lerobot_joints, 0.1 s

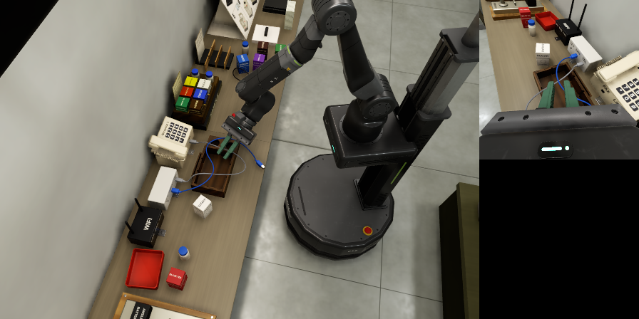R joints 0 38 97 92 30 48, 600 110 128, 63 50 -60, 72 -67 20, 18. Torso joints 465. Base. Camera 627 832 1253, -6 -52 -85, -99 11 0
{"j1.pos": 0.4, "j2.pos": 37.6, "j3.pos": 96.9, "j4.pos": 91.5, "j5.pos": 30.2, "j6.pos": 48.3, "grip.pos": 16, "t1.pos": 464.7, "forward.pos": 0.0, "left.pos": 0.0, "turn_left.pos": 0.0}

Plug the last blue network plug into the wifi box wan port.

{"j1.pos": 1.5, "j2.pos": 37.3, "j3.pos": 95.9, "j4.pos": 81.9, "j5.pos": 35.4, "j6.pos": 49.6, "grip.pos": 16, "t1.pos": 464.7, "forward.pos": 0.1, "left.pos": 0.0, "turn_left.pos": 0.0}
